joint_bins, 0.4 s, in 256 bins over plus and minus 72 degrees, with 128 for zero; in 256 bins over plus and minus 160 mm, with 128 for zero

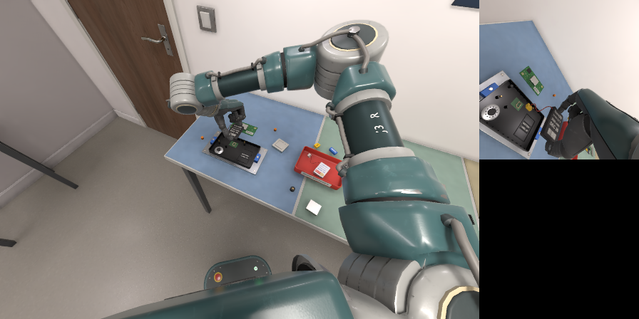R joints 100 18 -109 97 71 -109 105, 524 -79 155, -24 -34 -91, 80 -61 1, 38, tips 14 9 124, 15 79 126, 6 45 63, -10 43 56, -22 42 51. Torso joints 729. Base. Head -11 57. Camera 124 -16 585, 54 -10 -84, -19 -98 0

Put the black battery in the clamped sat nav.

130 123 115 126 132 140 134 62 128 128 128 128 128 128 128 128 128 128 128 128 128 128 128 127 128 128 128 128 128
